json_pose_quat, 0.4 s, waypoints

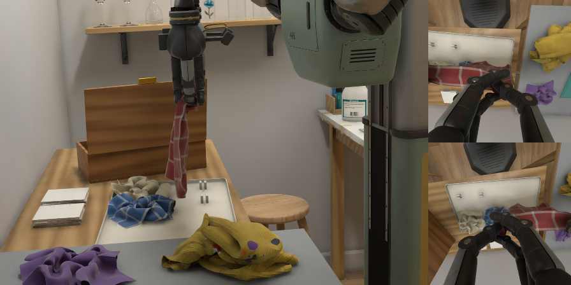R 390 -20 306, 1 2 -100, 17 98 2, 0, tips 0 -4 143, 23 -8 143, 0 12 149, -23 -8 143. L 423 133 304, -1 -2 -100, 17 99 -2, 0, tips 0 -2 142, 23 8 143, 0 -18 147, -23 2 143. Base. Camera 666 1471 511, -21 -95 -22, -97 22 -5
{"right": {"position": [0.390, -0.020, 0.306], "rotation": [0.006, 0.087, 0.996, 0.009], "gripper": 0.000, "thumb": [0.000, -0.004, 0.143], "index": [0.023, -0.008, 0.143], "middle": [0.000, 0.012, 0.149], "ring": [-0.023, -0.008, 0.143]}, "left": {"position": [0.423, 0.133, 0.304], "rotation": [0.005, -0.086, -0.996, 0.010], "gripper": 0.000, "thumb": [0.000, -0.002, 0.142], "index": [0.023, 0.008, 0.143], "middle": [0.000, -0.018, 0.147], "ring": [-0.023, 0.002, 0.143]}, "base": [0.000, 0.000, 0.000]}

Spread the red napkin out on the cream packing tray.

{"right": {"position": [0.369, -0.021, 0.291], "thumb": [0.000, 0.007, 0.137], "index": [0.023, -0.008, 0.142], "middle": [0.000, -0.004, 0.143], "ring": [-0.023, -0.008, 0.142]}, "left": {"position": [0.403, 0.137, 0.289], "rotation": [0.004, -0.084, -0.996, 0.007], "thumb": [0.000, -0.009, 0.137], "middle": [0.000, -0.009, 0.144]}, "base": [0.000, 0.000, 0.001]}
